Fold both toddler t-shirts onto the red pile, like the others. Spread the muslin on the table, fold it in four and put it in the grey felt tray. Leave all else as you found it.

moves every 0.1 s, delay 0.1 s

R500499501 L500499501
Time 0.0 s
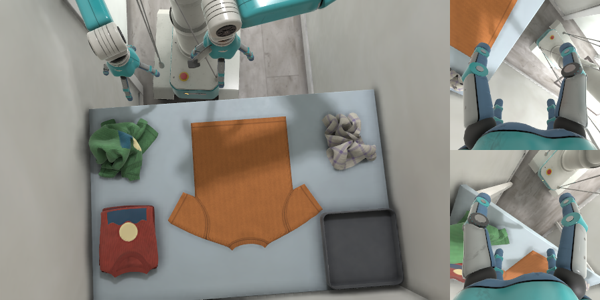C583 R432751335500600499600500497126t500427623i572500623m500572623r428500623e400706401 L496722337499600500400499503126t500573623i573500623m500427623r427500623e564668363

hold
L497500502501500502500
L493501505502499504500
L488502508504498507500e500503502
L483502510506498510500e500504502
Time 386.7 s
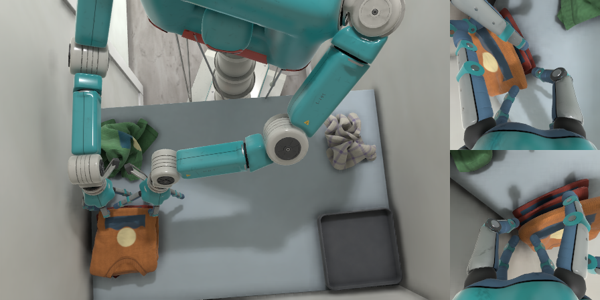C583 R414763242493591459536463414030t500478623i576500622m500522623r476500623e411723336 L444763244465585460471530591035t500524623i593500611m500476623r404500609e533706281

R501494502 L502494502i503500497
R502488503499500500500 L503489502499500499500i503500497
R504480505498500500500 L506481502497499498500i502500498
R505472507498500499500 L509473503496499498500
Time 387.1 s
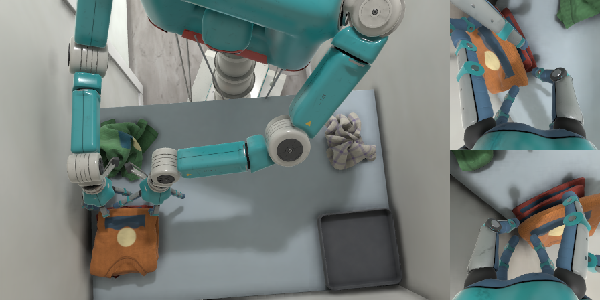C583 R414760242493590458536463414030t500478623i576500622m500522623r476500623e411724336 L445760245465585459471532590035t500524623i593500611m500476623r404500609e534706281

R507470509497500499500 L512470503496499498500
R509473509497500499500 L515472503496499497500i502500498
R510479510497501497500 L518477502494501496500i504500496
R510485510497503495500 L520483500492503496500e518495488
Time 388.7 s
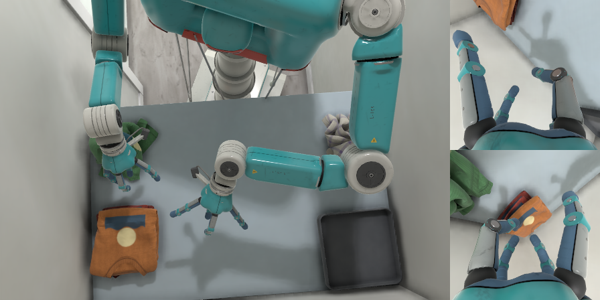C583 R437741260508581441501441419030t500478623i576500622m500522623r476500623e422736352 L491737229472565429500574568035t500524623i592500612m500476623r404500609e578695264

R514498509498503496500 L529498485494503497500e528493501
R510498506499502497500 L521498489496502498500
R506500504499501498500 L512499494498502498500
hold
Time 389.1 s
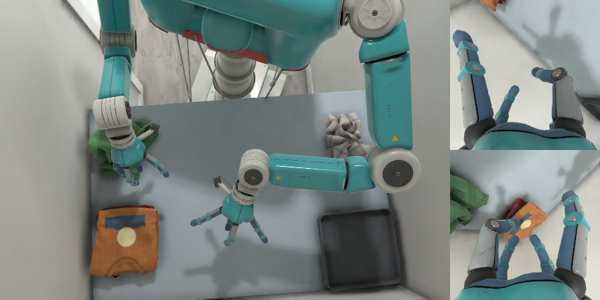C583 R442741262510579439496439421030t500478623i576500622m500522623r476500623e426738355 L501737224472562426506577563035t500524623i592500612m500476623r404500609e588693265

hold
R501499505501501498500t500502500i511500494m500498500r489500503
R503500511501503497500t500504499i520500487m500494498r429500487
R505502519502506494500t500512495i516500490m500483492r432500488
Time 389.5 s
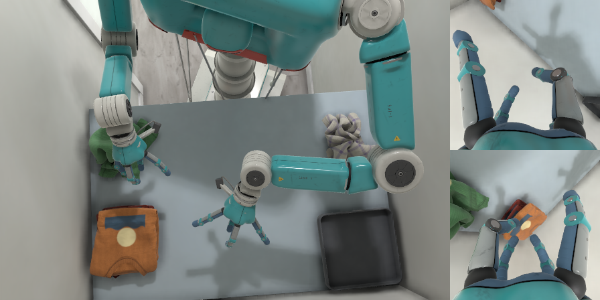C583 R442741264511579440492440420027t500480623i584500618m500520623r460500628e427739357 L501737224472562426506578563035t500524623i592500612m500476623r404500609e588693265

R507504525503508492500t500504498i512500491m500495498r444500481
R507507528504509490500t500509496i502500499m500487494r481500488
R507510529504509490500t500499501i503500498m500502502r491500493
R505512529504510489500t500505498i498500502m500494497r500500499
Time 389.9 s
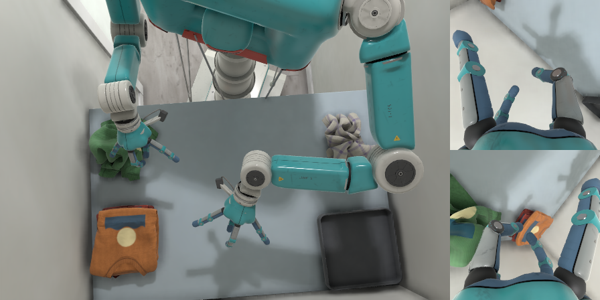C583 R445744274514580442477446419008t500488620i594500610m500509619r408500612e432742364 L501737224472562426506578563035t500524623i592500612m500476623r404500609e588693265

R504513527504510489500t500494504i502500498m500510505r497500497
R502514525504510489500t500494503r498500498
R501515523504510490500m500509504
R499518522507510493500
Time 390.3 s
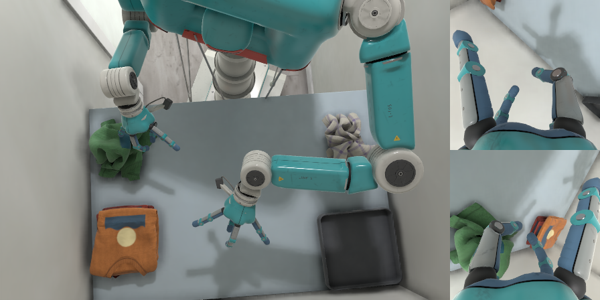C583 R446751287519581445454457422020t500483623i596500609m500516623r404500609e440745379 L501737224472562426506578563035t500524623i592500612m500476623r404500609e588693265

R497521522511509496500
R495524520513508498500
R494526518513508498500
R494526514513508498500
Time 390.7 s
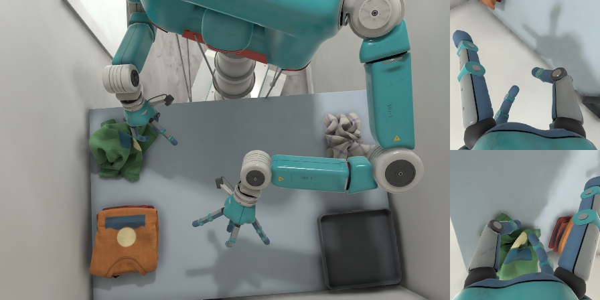C583 R445761294517588455444471423022t500482623i596500608m500518623r404500608e443745383 L501737224472562426506578563035t500524623i592500612m500476623r404500609e588693265

R495524509512508499500
R496521503513505502500
R496519500513502506500
R497515499512500507500
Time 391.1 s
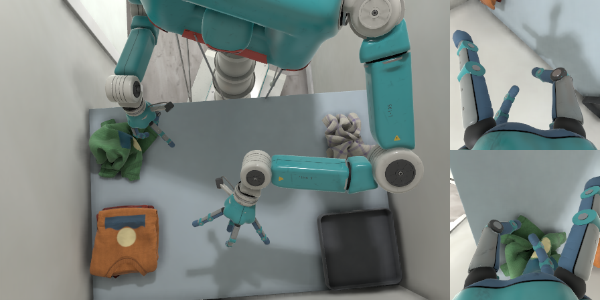C583 R442773298511596474437487424022t500482623i596500608m500518623r404500608e444744380 L501737224472562426506578563035t500524623i592500612m500476623r404500609e588693265

R498512499511500506500
R499508498508500505500
R500505499506500503500
R500502500
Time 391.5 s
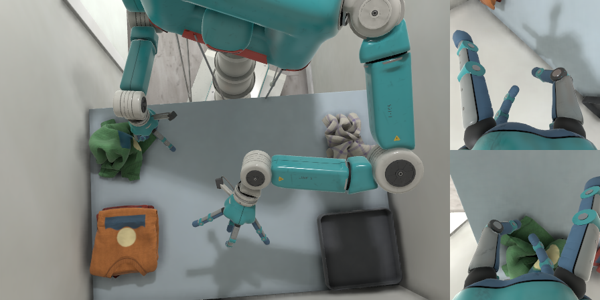C583 R441777297504599487437492422022t500482623i596500608m500518623r404500608e443744374 L501737224472562426506578563035t500524623i592500612m500476623r404500609e588693265

hold
hold
R500499500500500501500
hold
R500500500
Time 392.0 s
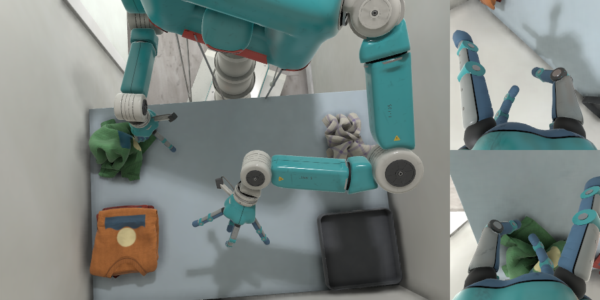C583 R441778297503599488437492422022t500482623i596500608m500518623r404500608e443744374 L501737224472562426506578563035t500524623i592500612m500476623r404500609e588693265

R500501501
R501502501
hold
R500501500
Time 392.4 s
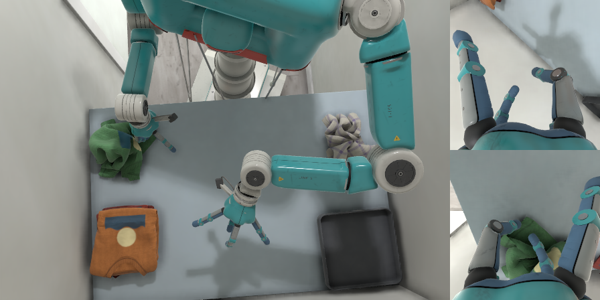C583 R441779297503599488437492422022t500482623i596500608m500518623r404500608e443744374 L501737224472562426506578563035t500524623i592500612m500476623r404500609e588693265

R500501500
R500501500
R501501500
R501501500
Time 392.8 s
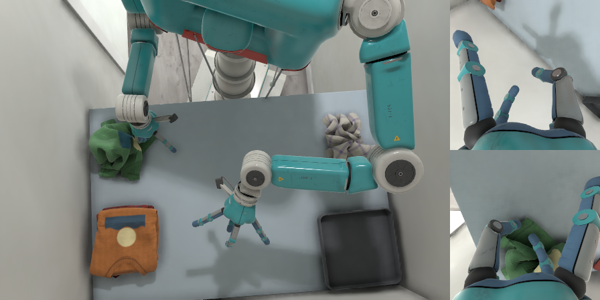C583 R441779297503599488437492422022t500482623i596500608m500518623r404500608e443744374 L501737224472562426506578563035t500524623i592500612m500476623r404500609e588693265

hold
R500499501
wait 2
Rt500504500m500496500
R499500500t500505500
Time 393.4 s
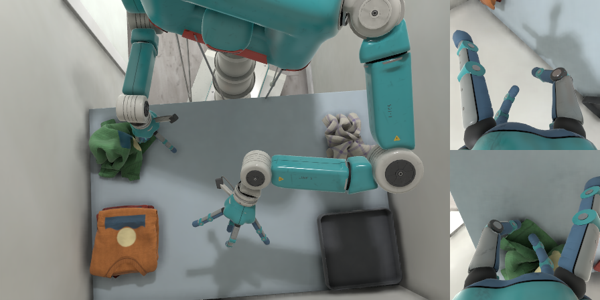C583 R441780297503599488437492422021t500483623i596500608m500517623r404500608e443744374 L501737224472562426506578563035t500524623i592500612m500476623r404500609e588693265

R499501499t500505500m500496500
R499502498t500505500m500495500
R499502498t500505500m500495500
R498501499t500504500m500495500
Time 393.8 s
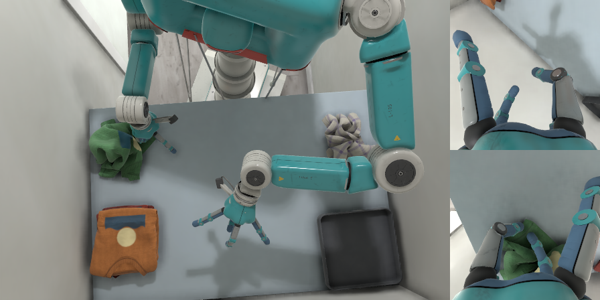C583 R441780296503599488437492422009t500490623i596500608m500512623r404500608e443744374 L501737224472562426506578563035t500524623i592500612m500476623r404500609e588693265

R498501499t500504500m500495500
Rt500504500m500495500
R499501500t500504500m500495500
R498502500t500504500m500495500
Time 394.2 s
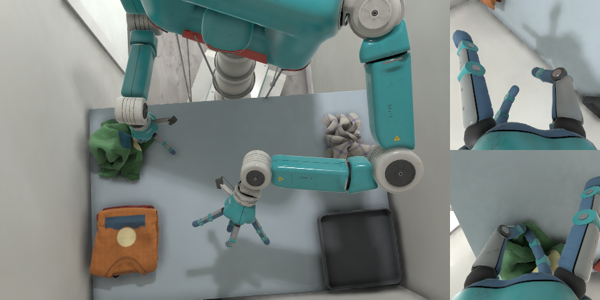C583 R440780296503599487437492422001t500493623i596500608m500508624r404500608e442744373 L501737224472562426506578563035t500524623i592500612m500476623r404500609e588693265

R498502500t500505500m500495501
Rt500508496i499500501m500489494r501500501
Rt500523484i496500504m500470476r503500503
R499503500t500534470i495500504m500458454r505500504
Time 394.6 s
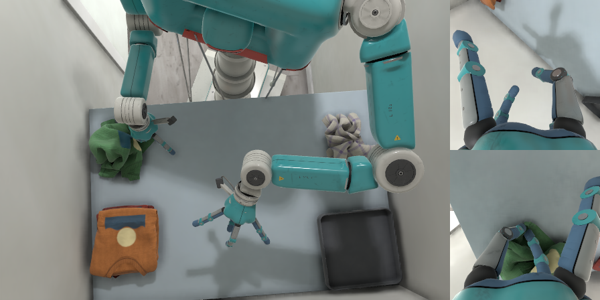C583 R440780295503599487438492422000t500494624i596500609m500507624r404500609e442744373 L501737224472562426506578563035t500524623i592500612m500476623r404500609e588693265

R499501501t500536467i495500504m500456448r505500504
R499501501i495500504r505500504
Ri495500504m500456449r505500504
Ri495500504r505500504
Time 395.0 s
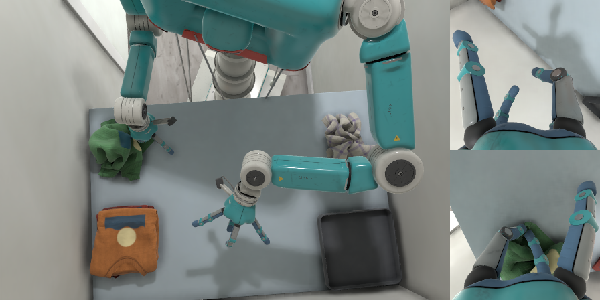C583 R440780295503599487438492422000t500494624i590500614m500507624r410500614e442744373 L501737224472562426506578563035t500524623i592500612m500476623r404500609e588693265

Ri494500504r506500504
Ri495500503r506500504
R500499500500500500500r506500504
R501498500498498500500i496500502r506500503
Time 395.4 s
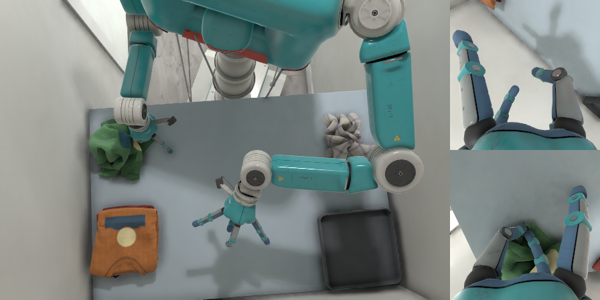C583 R440780295503599487438492422000t500494624i583500618m500507624r417500618e442744373 L501737224472562426506578563035t500524623i592500612m500476623r404500609e588693265

R502497501496497501500i496500502r504500502
R504493501494495502500i495500502
R506489499492492502500i496500502r504500502
R507485498490490502500i496500502
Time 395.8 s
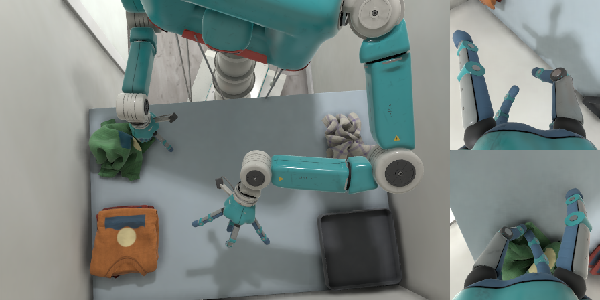C583 R441778295502598481443485419000t500495624i579500620m500507624r420500620e442744375 L501737224472562426506578563035t500524623i592500612m500476623r404500609e588693265

R509483498489489503500i497500502
R510482497489489503500r502500501
R510482497489488503500
R511481496489488504500
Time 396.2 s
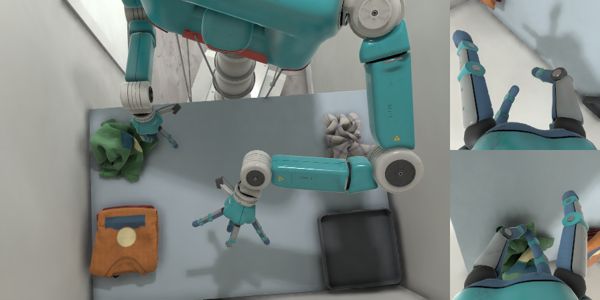C583 R446770293503593464460468414000t500495624i576500622m500506624r423500622e439745381 L501737224472562426506578563035t500524623i592500612m500476623r404500609e588693265

R511480495490488504500i500500499r501500500
R512479495491488505500
R513479494491487505500r501500500
R513478493492487505500
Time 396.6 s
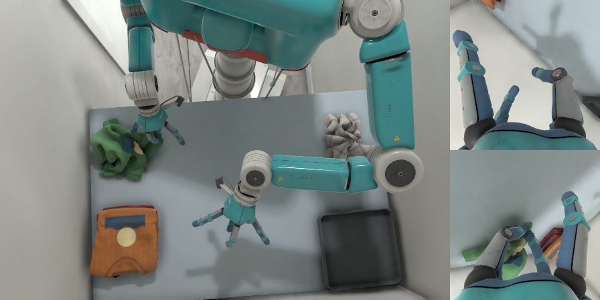C583 R451762290504587451479453414000t500497623i575500621m500505623r424500622e436745382 L501737224472562426506578563035t500524623i592500612m500476623r404500609e588693265

R514477492492487505500t500532469
R514476492492487506500i500500501
R515476492491487506500
R515476492491487505500
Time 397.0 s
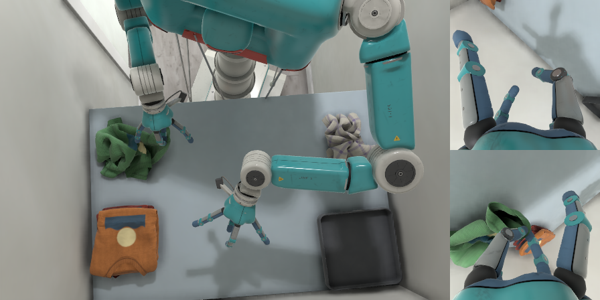C583 R456753287507582443497443418000t500498622i576500621m500506624r425500622e434744378 L501737224472562426506578563035t500524623i592500612m500476623r404500609e588693265

R515475491492488505500t500531470
R515475490492489505500
R515475490492490504500i500500499
R516475490492490503500
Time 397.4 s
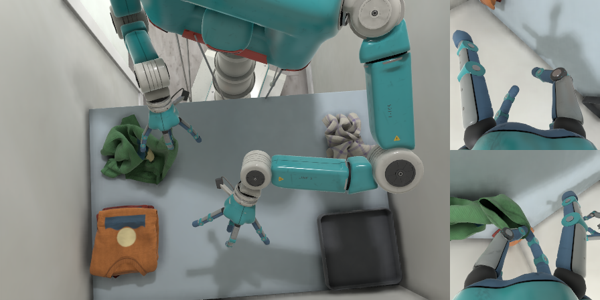C583 R464741282512574434517433428000t500498623i576500622m500505624r425500622e430743371 L501737224472562426506578563035t500524623i592500612m500476623r404500609e588693265

R516474490492490503500
R516474490492491504500
R516474489492491504500
R515475489492492503500i500500501
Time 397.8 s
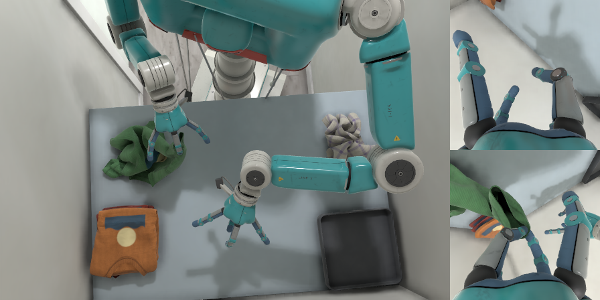C583 R471730277518567428530426439000t500498623i576500621m500505624r425500622e430741362 L501737224472562426506578563035t500524623i592500612m500476623r404500609e588693265

R514478491493493503500
R511483493495494502500
R507488495497496502500
R503493498
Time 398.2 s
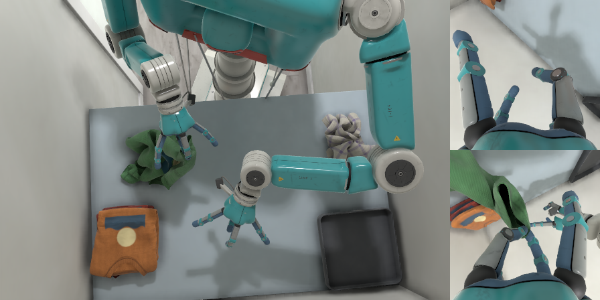C583 R476723274522562424538423448000t500498623i576500622m500505624r425500622e430739356 L501737224472562426506578563035t500524623i592500612m500476623r404500609e588693265

Ri501500499
hold
Ri500500499
Ri499500500
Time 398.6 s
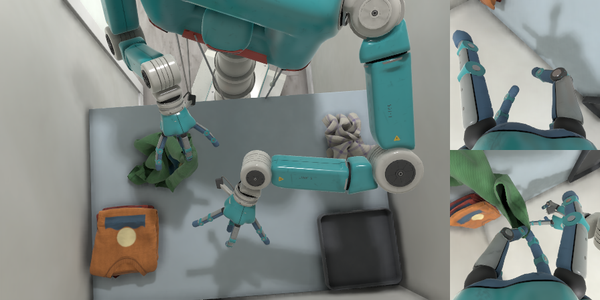C583 R476723274522562424538423448000t500498623i576500621m500505624r425500622e430739355 L501737224472562426506578563035t500524623i592500612m500476623r404500609e588693265

hold
hold
hold
hold
hold
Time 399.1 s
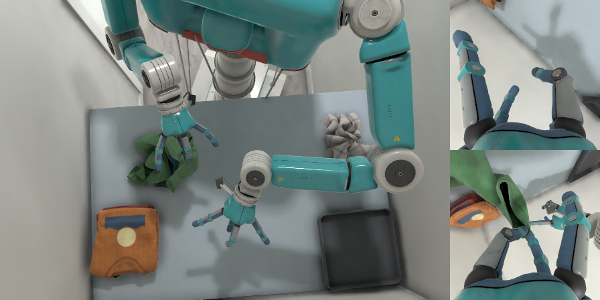C583 R476723274522562424538423448000t500498623i575500622m500505624r425500622e430739355 L501737224472562426506578563035t500524623i592500612m500476623r404500609e588693265

hold
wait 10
Le501515507
L500499501e502531515
L500499502e501539520
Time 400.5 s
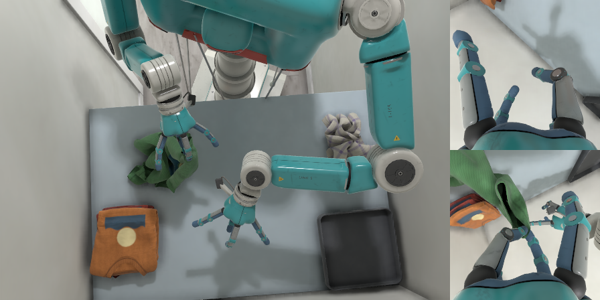C583 R476723274522562424538423448000t500498623i575500622m500505624r425500622e430739355 L501737224472562426506577563035t500524623i592500612m500476623r404500609e588699268

Le498538522
L499499501e495538525
Le491537526
L500499501e489535528
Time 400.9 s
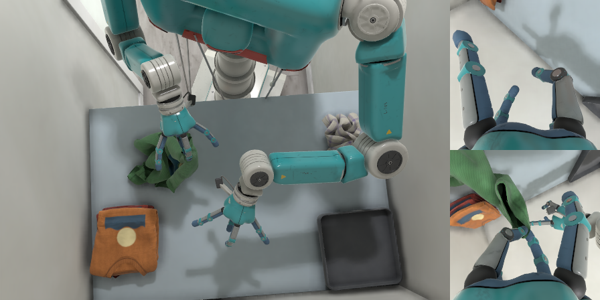C583 R476723274522562424538423448000t500498623i575500622m500505624r425500622e430739355 L501737224472562427506577563035t500524623i592500612m500476623r404500609e586715278

Le486533529
Le482531531
Le479529532
L499498501e476526532
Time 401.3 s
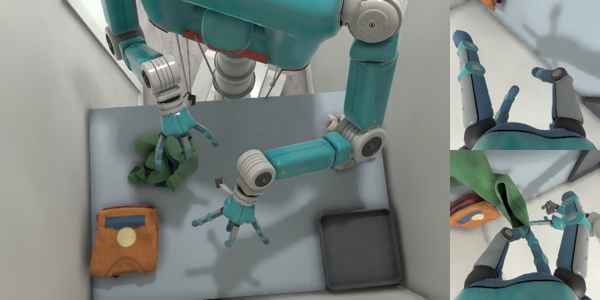C583 R476723274522562424538423448000t500498623i575500622m500505624r425500622e430739355 L501737224472562427506577563035t500524623i592500612m500476623r404500609e581726287

Le479519526
hold
hold
hold
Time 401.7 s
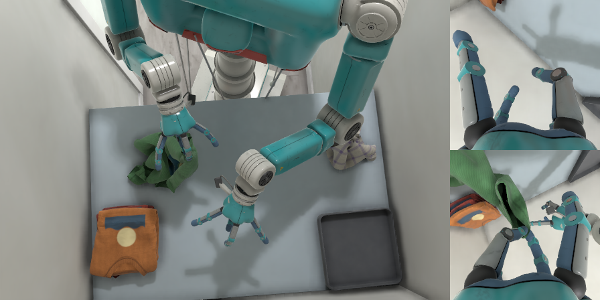C583 R476723274522562424538423448000t500498623i575500622m500505624r425500622e430739355 L501737224472562426506578563035t500524623i592500612m500476623r404500609e573733297

hold
hold
hold
B499500507
B497500521
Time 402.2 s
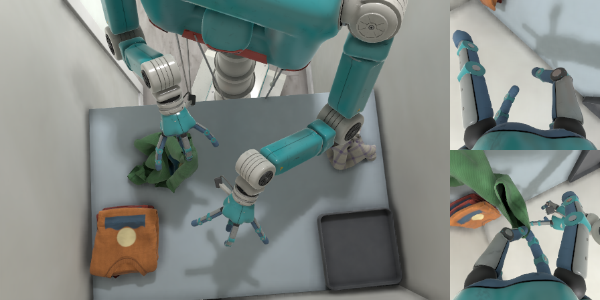C583 R476723274522562425538423448000t500498623i575500622m500505624r425500622e430739355 L501737224473562426505578563035t500524623i592500612m500476623r404500609e573733298

R501498501 L502498502 B494500540
R502498502 L503498502 B492501554
R502498501500499500500 B491502561
B492504563
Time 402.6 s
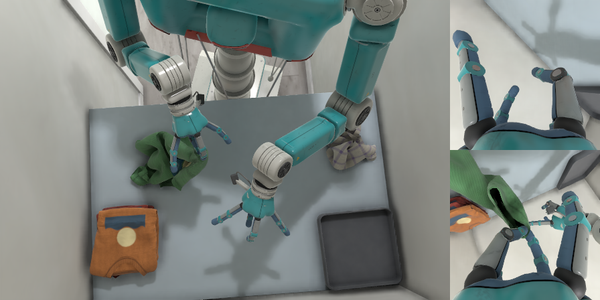C583 R488722274532562428545423454000t500498623i575500622m500505624r425500622e432739348 L520737228482561423497578563035t500524623i592500612m500476623r404500609e581733310

B493505557
B495506543
B497508524
hold
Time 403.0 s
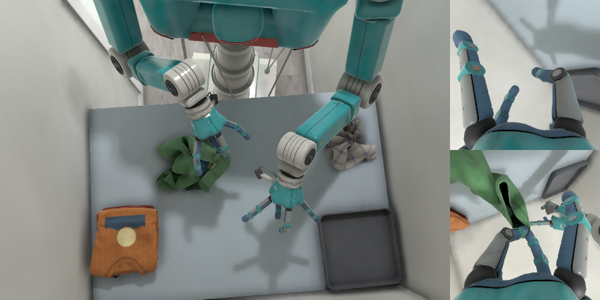C583 R499722274540562433550423460000t500498623i575500622m500505624r425500622e434739341 L536737233491561422490578562035t500524623i592500612m500476623r404500609e587733321

R498499500 L498499500
hold
hold
hold
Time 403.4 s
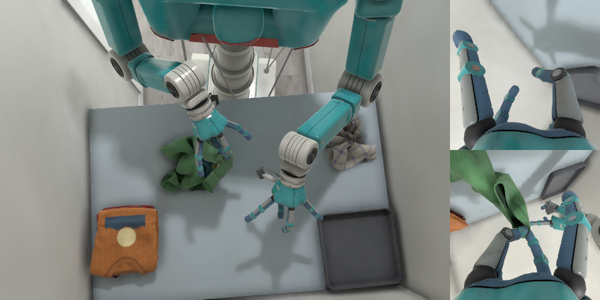C583 R499722274541562433550423460000t500498623i575500622m500505624r425500622e434739341 L536737233492561422490578562035t500524623i592500612m500476623r404500609e587733321

hold
B500500500
hold
hold
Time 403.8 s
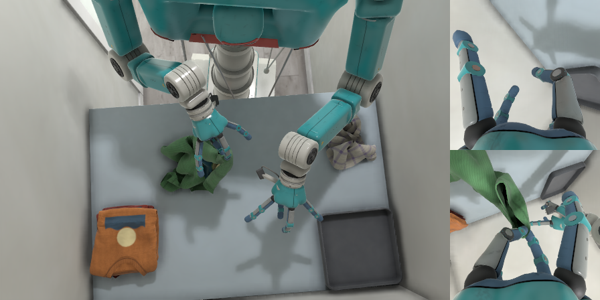C583 R499722274541562433550423460000t500498622i575500622m500505624r425500622e434739341 L536737232492562422490578562035t500524623i592500612m500476623r404500609e587733321

hold
hold
hold
hold
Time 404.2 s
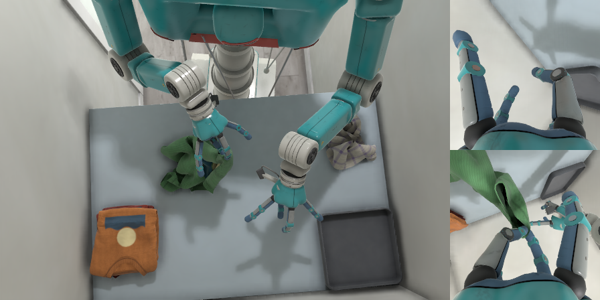C583 R499722274541562433550423460000t500498622i575500622m500505624r425500622e434739341 L536737233492562422490578562035t500524623i592500612m500476623r404500609e587733321

hold
hold
hold
hold
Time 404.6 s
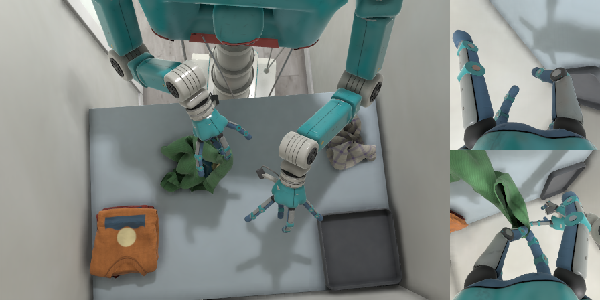C583 R499722274541562433550423460000t500498622i575500622m500505624r425500622e434739341 L536737233492562422490578562035t500524623i592500612m500476623r404500609e587733321

hold
hold
hold
hold
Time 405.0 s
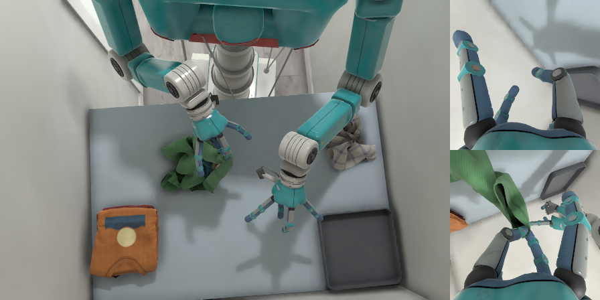C583 R499722274541562433550423460000t500498623i575500622m500505624r425500622e434739341 L536737233492562422490578562035t500524623i592500612m500476623r404500609e587733321

hold
hold
hold
hold
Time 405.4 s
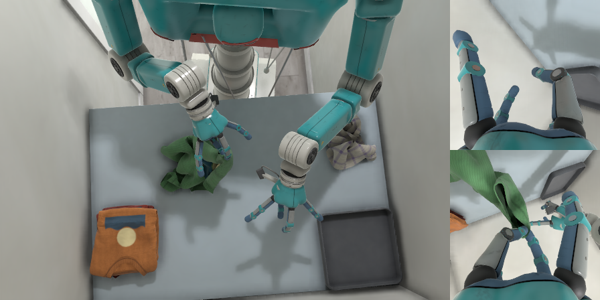C583 R499722274541562433550423460000t500498622i575500622m500505624r425500622e434739341 L536737233492562422490578562035t500524623i592500612m500476623r404500609e587733321

hold
hold
hold
hold
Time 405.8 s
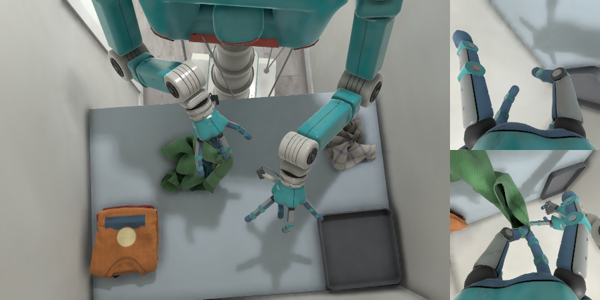C583 R499722274541562433550423460000t500498622i575500622m500505624r425500622e434739341 L536737233492562422490578562035t500524623i592500612m500476623r404500609e587733321

hold
hold
hold
hold
